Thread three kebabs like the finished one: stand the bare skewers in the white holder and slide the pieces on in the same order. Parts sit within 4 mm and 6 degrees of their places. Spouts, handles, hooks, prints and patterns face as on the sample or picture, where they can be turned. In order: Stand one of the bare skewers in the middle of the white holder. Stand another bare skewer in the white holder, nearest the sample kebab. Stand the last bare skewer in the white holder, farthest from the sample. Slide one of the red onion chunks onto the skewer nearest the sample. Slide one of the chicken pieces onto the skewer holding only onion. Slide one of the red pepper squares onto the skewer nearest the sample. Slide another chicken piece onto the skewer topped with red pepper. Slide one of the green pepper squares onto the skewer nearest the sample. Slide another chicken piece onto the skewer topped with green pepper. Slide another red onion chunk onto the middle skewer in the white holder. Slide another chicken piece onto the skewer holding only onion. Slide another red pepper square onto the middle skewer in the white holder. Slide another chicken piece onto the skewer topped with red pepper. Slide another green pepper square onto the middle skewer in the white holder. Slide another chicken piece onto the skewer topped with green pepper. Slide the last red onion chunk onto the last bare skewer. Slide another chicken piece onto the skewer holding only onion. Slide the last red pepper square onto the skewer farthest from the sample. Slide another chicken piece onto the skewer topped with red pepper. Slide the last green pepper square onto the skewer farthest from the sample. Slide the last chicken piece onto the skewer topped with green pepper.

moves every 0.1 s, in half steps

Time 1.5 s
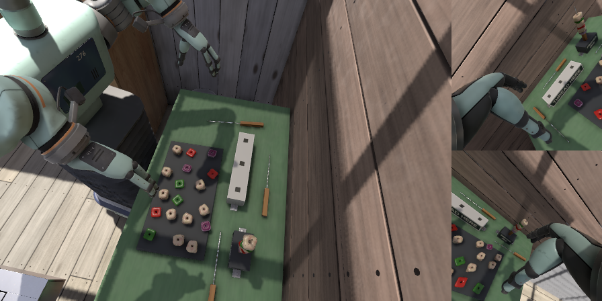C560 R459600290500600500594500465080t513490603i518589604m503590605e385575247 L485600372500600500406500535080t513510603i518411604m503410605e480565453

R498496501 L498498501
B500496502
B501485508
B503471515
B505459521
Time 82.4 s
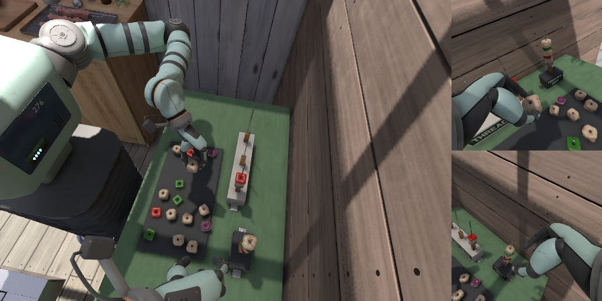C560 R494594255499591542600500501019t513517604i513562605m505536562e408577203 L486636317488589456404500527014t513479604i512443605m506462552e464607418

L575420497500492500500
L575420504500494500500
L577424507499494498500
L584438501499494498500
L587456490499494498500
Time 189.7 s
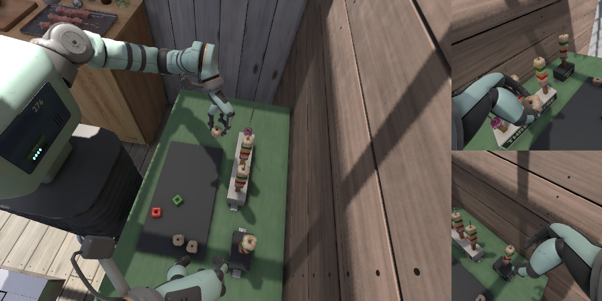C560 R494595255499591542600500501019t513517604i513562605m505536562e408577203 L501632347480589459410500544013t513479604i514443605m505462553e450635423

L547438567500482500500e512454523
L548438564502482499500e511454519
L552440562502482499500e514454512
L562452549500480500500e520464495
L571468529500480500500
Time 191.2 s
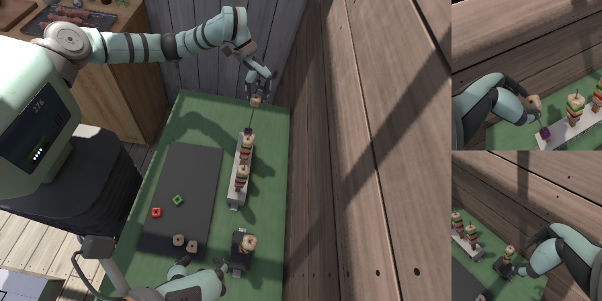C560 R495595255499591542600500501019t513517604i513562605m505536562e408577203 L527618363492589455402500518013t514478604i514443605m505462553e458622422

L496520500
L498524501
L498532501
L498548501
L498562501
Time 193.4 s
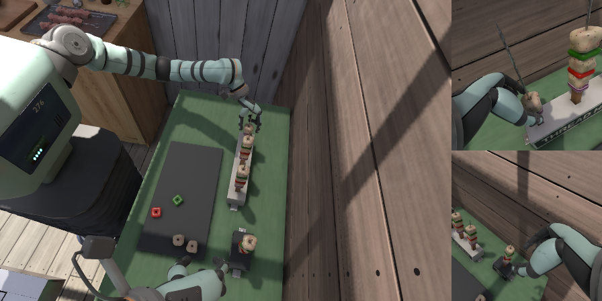C560 R495595255499591542600500501019t513517604i513562605m505536562e408577203 L528655363492589455402500519036t513492606i512423607m506464558e447643420

L496496500t500516498i500488497m500500504
Lt500509498
Li500497499
hold
hold
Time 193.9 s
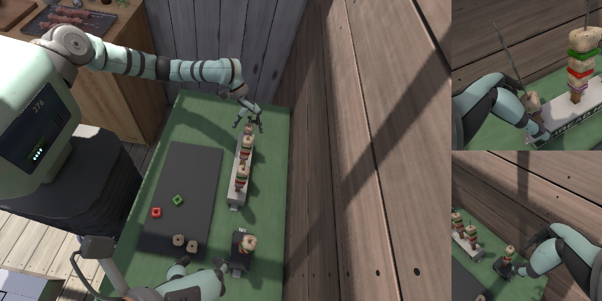C560 R494594255500591542600500501019t513517604i513562605m505536562e408577203 L527655363492589455402500519059t513510603i513412604m505464562e447643420

L493474516506500499500t500492501i500507501
L484450531512498497500t500489497i500512496
L453448538511496498500t500486491i500511494
L422460538507496500500t500488487i500510487
L401478522503496501500t500489489i500510490e447502555
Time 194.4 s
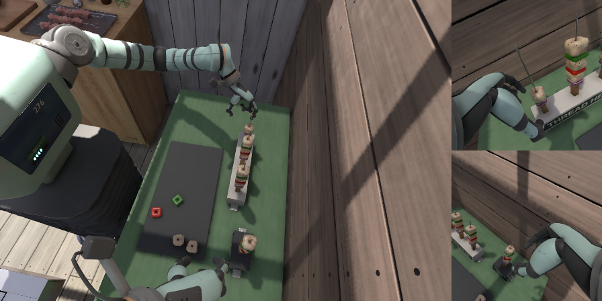C560 R494595255499591542600500501019t513517604i513562605m505536562e408577203 L518646370494592462401500516036t513494597i513427598m505464562e443638430

L393498501498494501500t499498499i500501500e441516542
L403514470497492502500t500495499i501505499m500500498e456524520
L416524441497494502500t500498498i500502497m499500500e476530496
L426530423497494502500t500499497i500501496m500500501e490534476
L431532416497494502500t500499498i500499498e500538461
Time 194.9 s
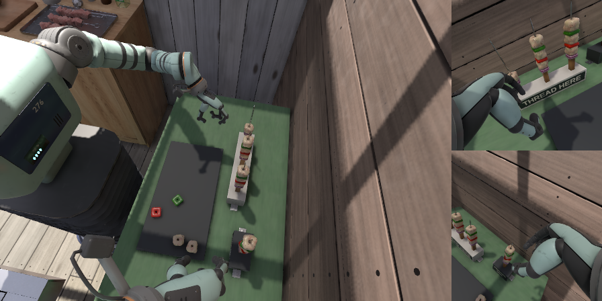C560 R494595255499591542600500501019t513517604i513562605m505536562e408577203 L494651360497592460400501509026t513488591i513433592m505464562e432645433

L435532415498494501500i500501500e503542451
L435532415498494501500i500501500e503546442
L433532416497494502500
L434532418497494502500
L436532417497494499500
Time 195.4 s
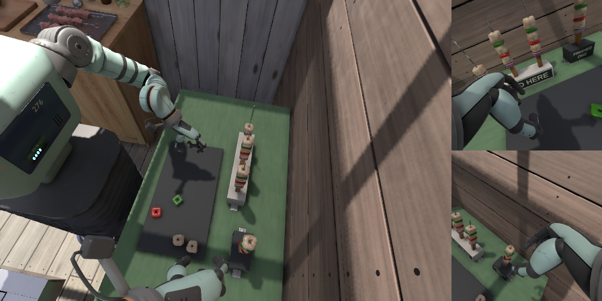C560 R494595255499591542600500501019t513517604i513562605m505536562e408577203 L476660336499591458400500503025t513487590i513434591m505464563e432658417

L436532417497494499500
L433532416497494502500
L434532418497492502500
L436532417497492499500e472528423
L438530421497494499500e477520430
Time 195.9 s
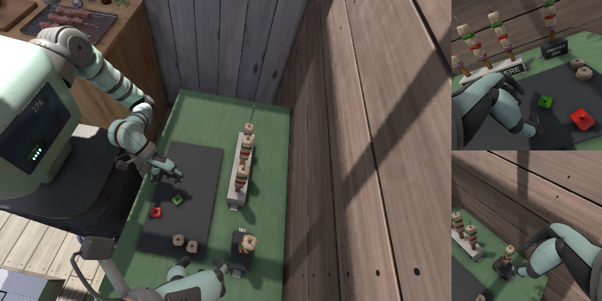C560 R494595254499591542600500501019t513517604i513562605m505536562e408577203 L459670313502590456400500495025t513487590i513434591m505464563e424669395

L449524435498496501500e479514445
L463518454498498501500e483508461
L479508477e493502481
hold
hold
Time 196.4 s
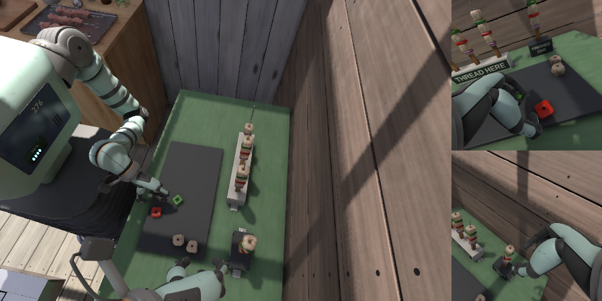C560 R494595254500591542600500501019t513517604i513562605m505536562e408577203 L451674301503589455400500493025t513487590i513434591m505464563e421671385

L499498503
L497500499
L500512488
L502524476
L502530473
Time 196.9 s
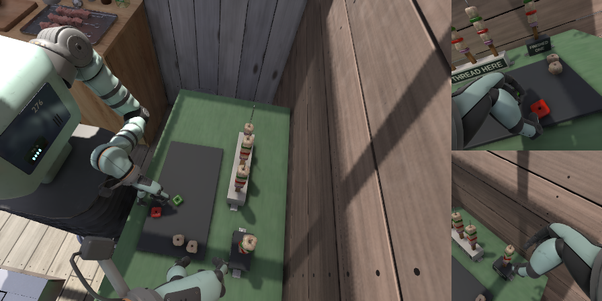C560 R494595254500591542600500501019t513517604i513562605m505536562e408577203 L452677298503589455400500493025t513487590i513434591m505464563e422671384

L501530478t500498500i500503500
L500530488t501496500i501505500e516494504
L499526494
L499514498i501505500
Li500505500
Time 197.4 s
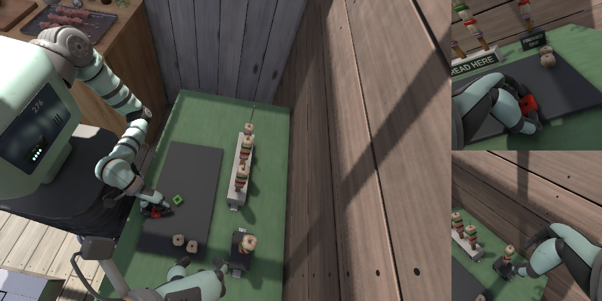C560 R494595254499591542600500501019t513517604i513562605m505536562e408577203 L452685295503589455400500493019t514483590i514439591m505464563e424670384

Lt500499500i500505500
L499498503500502500500t500498500i500505500
Lt499499500i500501500
Lt500496499i501504498m500500498
Lt500492498i501507497m500500497
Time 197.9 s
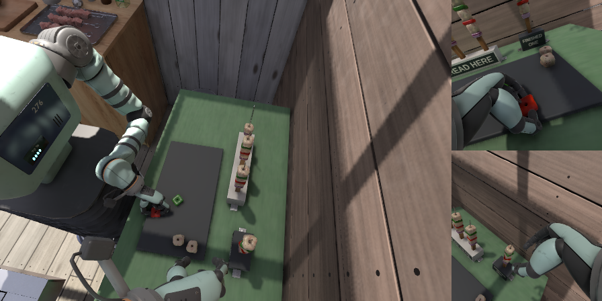C560 R494595254499591542600500501019t513517604i513562605m505536562e408577203 L452685295503589455400500494015t514482590i514443591m505464562e424670385

Li501508497
Lt501491497i502509496m500500497
Lt501490497i502510496m500500497
L499492503
L499470503m500500497
L502446508500502500500
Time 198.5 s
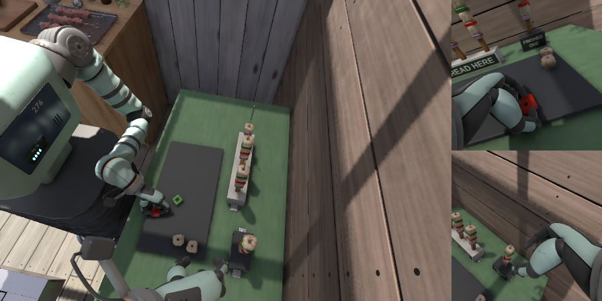C560 R494595254499591542600500501019t513517604i513562605m505536562e408577203 L452683295502589455400500494014t514480591i515444591m506464557e424670384

L519428524500504500500m500500497e511494498
L536422541499506498500e523490512
L550430556499506498500e529488525
L558440565500506500500t501490495i501509497m500499499e532486537
L563442570500506500500e534480540
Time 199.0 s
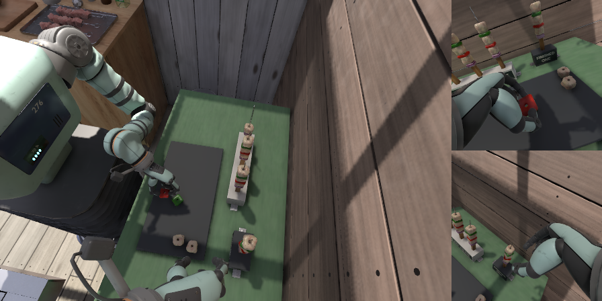C560 R494595254499591542600500501019t513517604i513562605m505536562e408577203 L463665307500589455400500500013t514480592i515445591m506463554e429667388

L562444568500504500500e536476541
L560446569500504500500
L562444568500506500500
L562444568499506498500
L562444568501504497500
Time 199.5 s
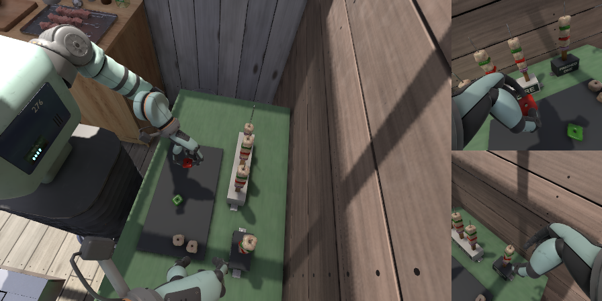C560 R494595254500591542600500501019t513517604i513562605m505536562e408577203 L480650325497589454400499505014t515480592i515445591m506463553e439660400

L560446569502504499500i501508498m500500499
L560446569500504500500i501509497
L562444568500504500500t500491495i501508497
L562444568500506500500t501490495i502509497
L560444569499506498500e525460527
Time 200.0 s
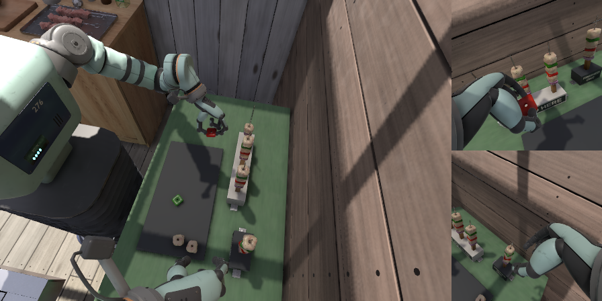C560 R494595255500591542600500501019t513517604i513562605m505536562e408577203 L497635344495589455401499510013t514480591i515444591m506463552e447648412

L560444569499504498500t500491495i501508497e523462519
L562446568502504499500t501490495i501509497e524458516
L562448563502504499500e525456511
L570458551499506498500e531462493
L580470531499506498500e534466475
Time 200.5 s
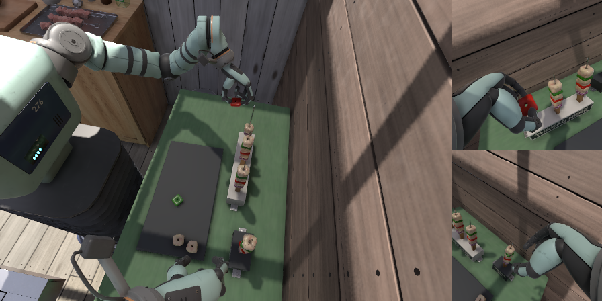C560 R494595255500591542600500501019t513517604i513562605m505536562e408577203 L515622361492589455401499516013t515480591i515444591m506463552e454636416

L570492507502504499500e531478463
L551506488
L525508487501500497500
hold
Lt501492496i501508498
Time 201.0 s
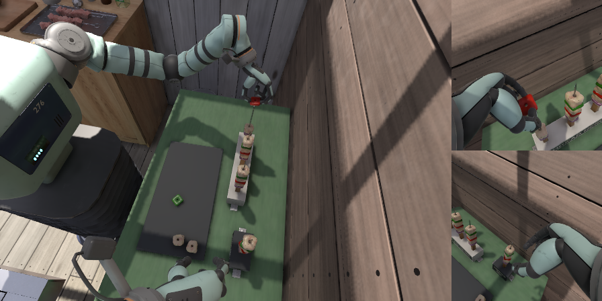C560 R495595254499591542600500501019t513517604i513562605m505536562e408577203 L527622361491589455402500518013t515480591i515444591m506463552e459633410

Lt500495496i500505499
L497498499t500496497i500504500
L499498498i500504499
hold
L499496498
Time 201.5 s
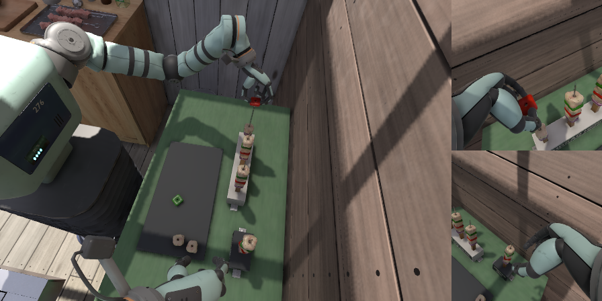C560 R495595255499591542600500501019t513517604i513562605m505536562e408577203 L527622361492589455402500518014t515479591i514443593m506463552e459633409

hold
hold
hold
L496502500t500496498i501507498
L494508501t500495498i501508497
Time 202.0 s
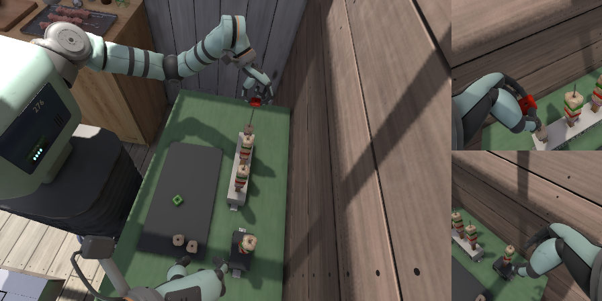C560 R494595255499591542600500501019t513517604i513562605m505536562e408577203 L527622361492589455402500518014t515479591i514442593m506463552e459633409

L494516501
L497522502
L497526502t500494497
L497534502t500493497
L498550501t500492496i502509497
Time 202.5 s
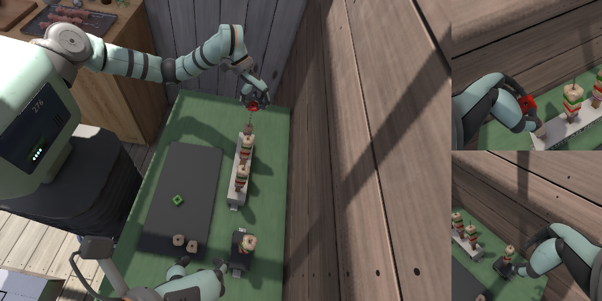C560 R494594255500591542600500501019t513517604i513562605m505536562e408577203 L527629361492589455402500518014t515480591i514443592m506463552e456638410

L500564500t500491496i502510497e477540486
L500572500t500490495i502511496
L499572498t499489495i501512496
L497568499
L498560501
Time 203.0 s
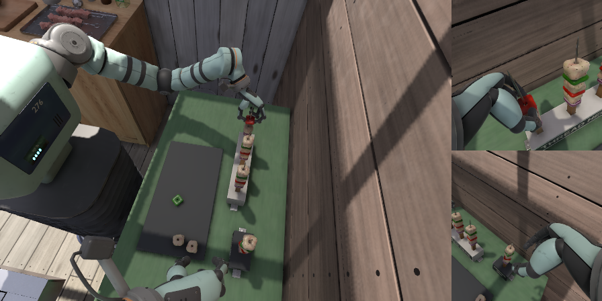C560 R494595255499591542600500501019t513517604i513562605m505536562e408577203 L527646361492589455402500518013t515479591i514444591m506462552e450647407

L498544501
L497528499
L497516499
L498508501
L498500501
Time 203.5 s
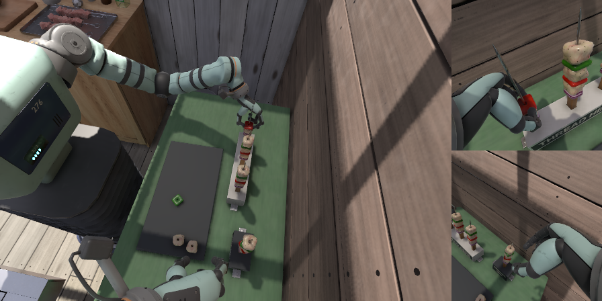C560 R494594254500591542600500501019t513517604i513562605m505536562e408577203 L527652360492589455402500518013t515479590i514444591m506462552e447650407

L498496501
L498496501
hold
hold
Lt500490496i502510496
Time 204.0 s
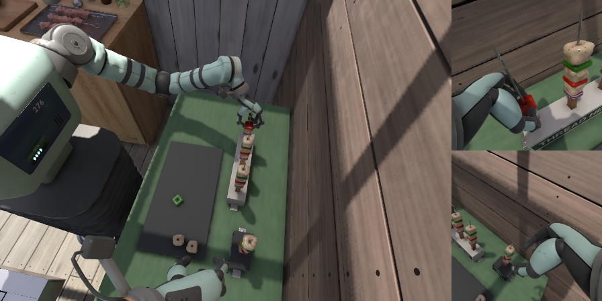C560 R494595255499591542600500501019t513517604i513562605m505536562e408577203 L527652361492589455402500518013t514479591i514444592m506463552e448650407

Lt501492499i501507502m500500501
Lt502501508i499494511m500500503
Lt499515513i498477513m500500505
L498500501t494527511i498470507m500499506
Lt499526505i500477501m500500505
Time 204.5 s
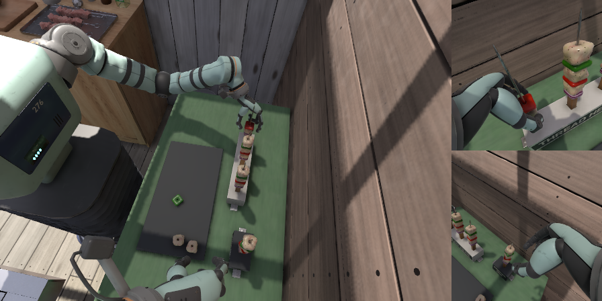C560 R494595255499591542600500501019t513517604i513562605m505536562e408577203 L527652361492589455402500518038t513493604i512422605m506463557e448650407

Lt500516500m500500504
Lt501508498i501497499
Lm500500502
L497494502t500495501i500502501m500501502
L493474516506500499500t500488501i500506501
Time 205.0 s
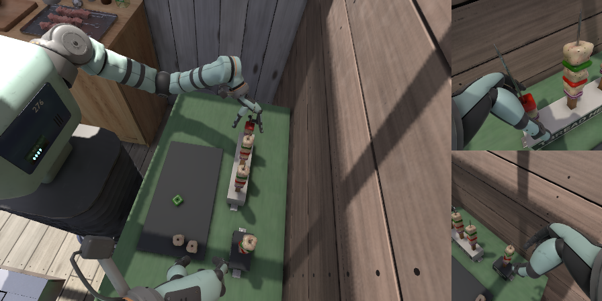C560 R494595255500591542600500501019t513517604i513562605m505536562e408577203 L527651361492589455402500518057t513509604i513414605m506463562e448650407

L485454530511502498500t500485501i500510500e512480516
L459452536511510498500t500488500i500511500
L428458536509518499500t500490500i500510500
L407470524504526500500t500495500i500505500
L399482503499534503500t500495500i500504500e468504543
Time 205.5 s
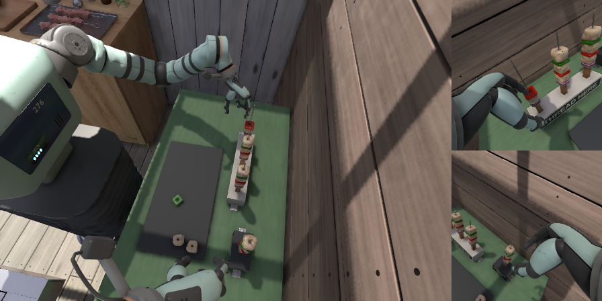C560 R494595255499591542600500501019t513517604i513562605m505536562e408577203 L513641369489593464405500530032t513491605i513429606m506464563e444647418

L408484467498536504500i500504500e485502521
L422480437498536504500t500501500i500501500e506494499
L436478417498534504500t500495499i500506499m500500499e522490482
L442476407498534504500t500499500i500502500m499500500e533486469
L445478405498534504500t500494499i500506499m500500499e536488459
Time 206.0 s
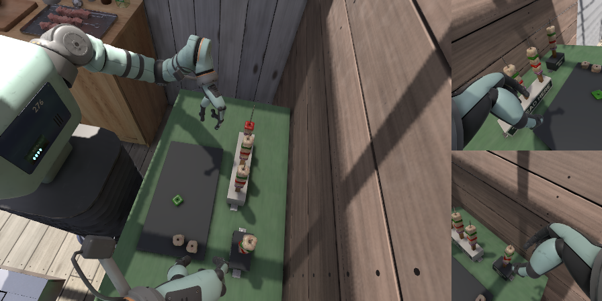C560 R495595255499591542600500501019t513517604i513562605m505536562e408577203 L492637352476592469419499559025t513487604i513434605m505464562e446646418

L448480405498532504500t500501500i500499500m500500501e537490450
L450488402497534502500m500500501e533496435
L455498399497536502500m500500501e527502425
L466514397497534502500e518510414
L474528399497534502500m500500499e508516409
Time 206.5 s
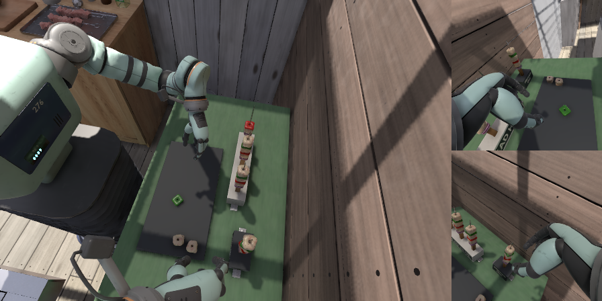C560 R494595255499591542600500501019t513517604i513562605m505536562e408577203 L481636325465591477441498581026t513487604i513434605m505464563e454645401

L482540401497534502500e499520405
L492550405498532501500e491518407
L496558409498532501500
L498562412497532502500e497494429
L500564411496530500500e511476444
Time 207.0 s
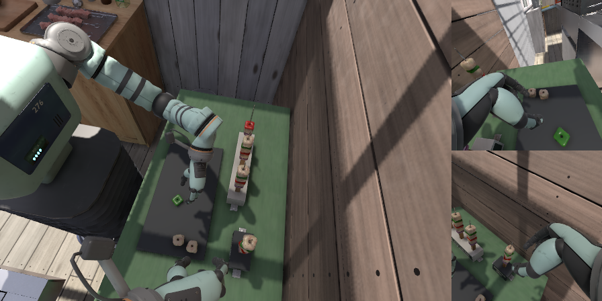C560 R494595254500591542600500501019t513517604i513562605m505536562e408577203 L479651299457589488470498595026t513487604i513434605m505464562e453647378

L503564412497530499500e520462444
L504564414497530499500e519454430
L504562418497528499500e506454413
L504550432497522499500e494456413
L499536452497516499500e493458430
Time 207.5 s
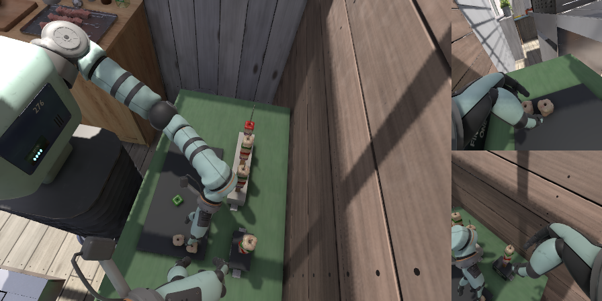C560 R495595254499591542600500501019t513517604i513562605m505536562e408577203 L480668277454589499497499600026t513487604i513434605m505464562e456636358

L497518476e495472461
hold
L498496504499500498500
hold
L495498503499498498500
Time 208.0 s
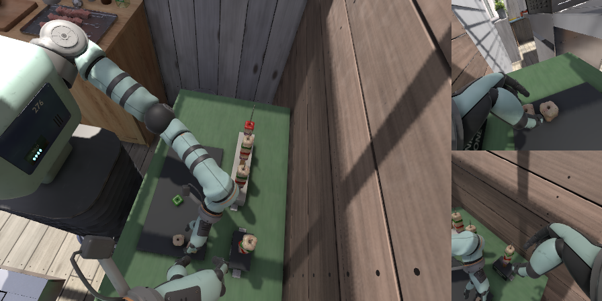C560 R494595255499591542600500501019t513517604i513562605m505536562e408577203 L480670274454589500501500600026t513487604i513434605m505464562e456632353

L477502505499492498500
L460506510500486500500
L462518511500488500500
L478530506500494500500t500497500i500502500
L490536503t500495500i500505500
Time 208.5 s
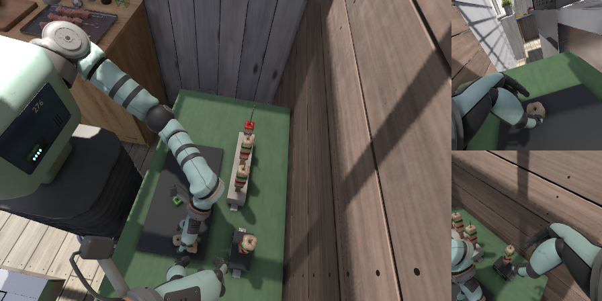C560 R494594255500591542600500501019t513517604i513562605m505536562e408577203 L473675275455589496492500600025t513487604i513434605m505464562e453642360

L497534502
L498518501t500496500i500504500
Lt500496500i500504500
L498496504i499504500
Lt499496500i499504500
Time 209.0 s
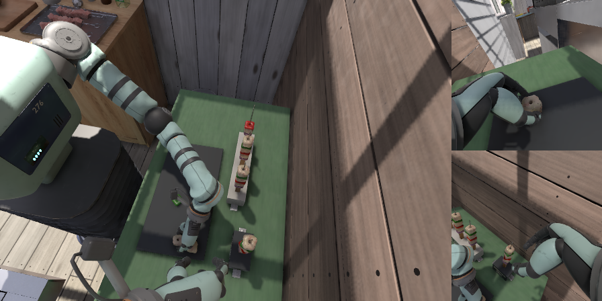C560 R494595254499591542600500501019t513517604i513562605m505536562e408577203 L473680274455589496492500600016t513481604i513440605m505464562e451644360

Lt500499500i500499500
Lt500494499i501506499
Lt501486496i502514496m500500498
Lt502481494i503520494m500500497
hold
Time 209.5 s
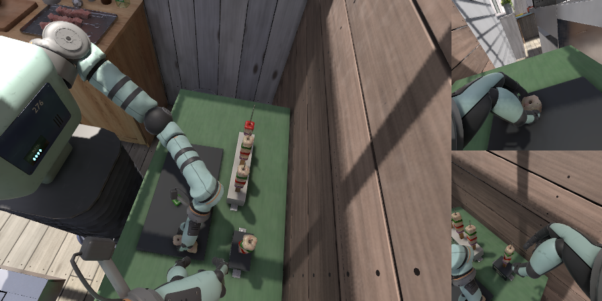C560 R494595254499591542600500501019t513517604i513562605m505536562e408577203 L473680275455589496492500600012t513478604i513442605m505464560e451643360

Lt501482495i502519494m500500497
L498496504t502482495
L497496507m500500497
hold
hold
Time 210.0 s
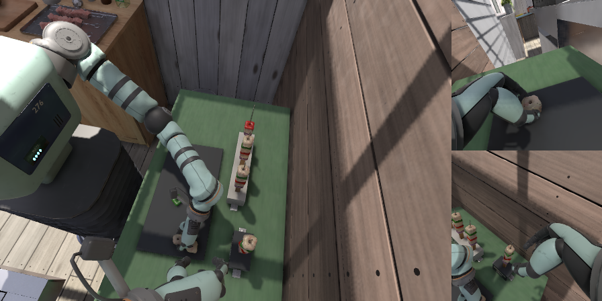C560 R494595254499591542600500501019t513517604i513562605m505536562e408577203 L473680275455589496492500600012t513478604i512443605m505464556e451644360

Lm500500498
hold
L498484504500496500500
L499456505500488500500m500499498
L507434519500480500500e522492540
L518424545500474500500e539480572
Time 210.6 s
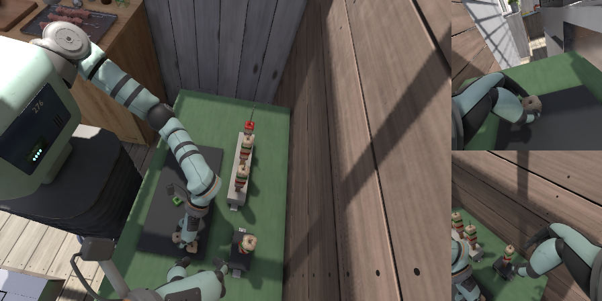C560 R494595254499591542600500501019t513517604i513562605m505536562e408577203 L474672276456589493484500599012t513478604i512443605m505463553e454643365

L528424570498470501500e538476589
L536434583498470501500e526482589
L540442590499472503500e517486586
L540446590501472502500e512484582
L540444590500470500500e506480580
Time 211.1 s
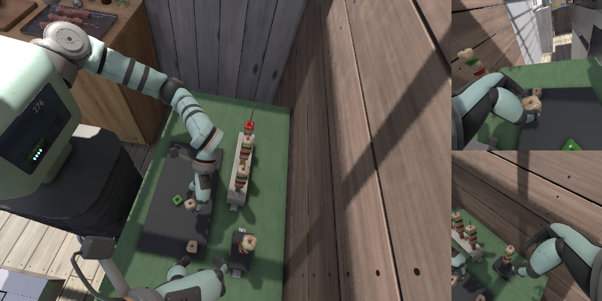C560 R494595255499591542600500501019t513517604i513562605m505536562e408577203 L483655298459589480457500590012t513478604i512443605m505463553e460639390

L541444592500470500500e503476578
L541446592501472502500
L540446590501472502500
L540446590500470500500
L539446588500470500500
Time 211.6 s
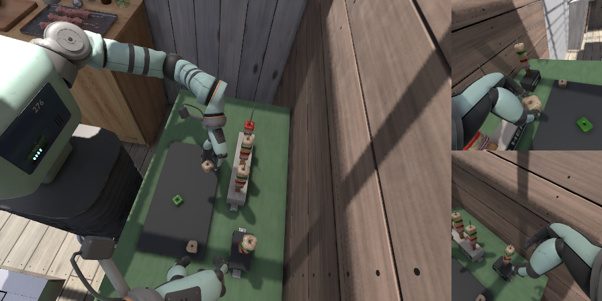C560 R494595255499591542600500501019t513517604i513562605m505536562e408577203 L495641322467589469433500574012t513478604i512443605m505463553e459631412

L539446588500470500500
L539446588500470500500e487468552
L539446588500470500500
L539446588500472500500t500482494
L539444588500472500500
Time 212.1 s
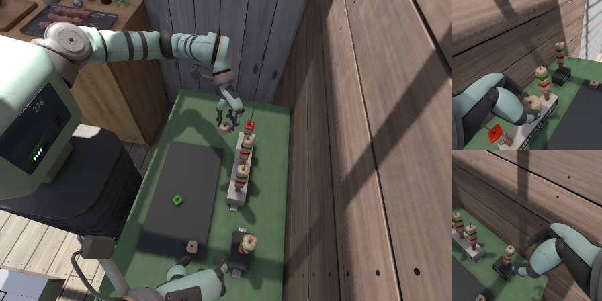C560 R494595255499591542600500501019t513517604i513562605m505536562e408577203 L507626346477589461415500552012t513478604i512443605m505463553e455620428

L539444588500470500500
L546452580500470500500
L557462564500468500500
L561478540503468501500e515486486
L556496508502476499500
